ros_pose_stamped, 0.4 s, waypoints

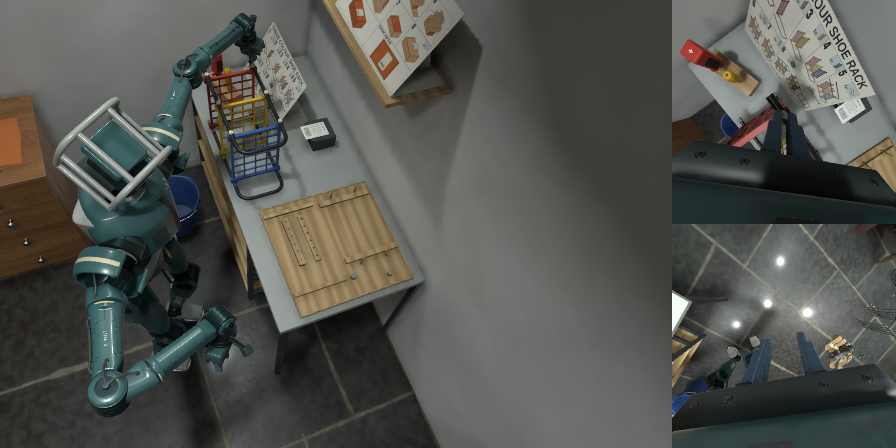R 367 -344 366, 3 -27 -96, -16 -95 26, 36. L 198 865 384, 8 28 -96, 96 -29 0, 8. Base. Camera 537 -702 1854, 6 51 -86, 98 13 14
right_pose: {position: {x: 0.3675, y: -0.3445, z: 0.3657}, orientation: {x: 0.988, y: -0.075, z: 0.024, w: 0.133}}
right_gripper: {position: 0.0363}
left_pose: {position: {x: 0.1984, y: 0.8650, z: 0.3840}, orientation: {x: -0.794, y: -0.589, z: -0.118, w: 0.087}}
left_gripper: {position: 0.0078}
base: {forward: 0.0000, left: 0.0000, turn_left: 0.000}

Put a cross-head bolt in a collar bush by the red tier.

right_pose: {position: {x: 0.3674, y: -0.3448, z: 0.3659}, orientation: {x: 0.988, y: -0.075, z: 0.025, w: 0.133}}
left_pose: {position: {x: 0.1988, y: 0.8656, z: 0.3784}, orientation: {x: -0.794, y: -0.589, z: -0.118, w: 0.088}}
left_gripper: {position: 0.0000}
base: {forward: 0.0000, left: 0.0002, turn_left: 0.000}
